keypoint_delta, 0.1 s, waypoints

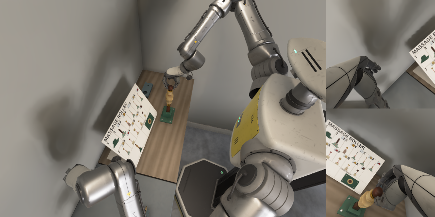R 71 688 685, 0 100 0, -95 0 31, 21, tips 15 30 134, 26 69 136, 7 65 134, -11 47 60. L -242 642 144, 0 100 0, 92 0 -40, 104, tips 9 10 133, 25 -112 135, 7 -113 135, -11 -113 131. Base. Camera 982, 3 80 60, 100 -4 0

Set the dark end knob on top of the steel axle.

R501501499478499493524499509t498512497i498490497m500498499r500500500 L500500500 B500500500
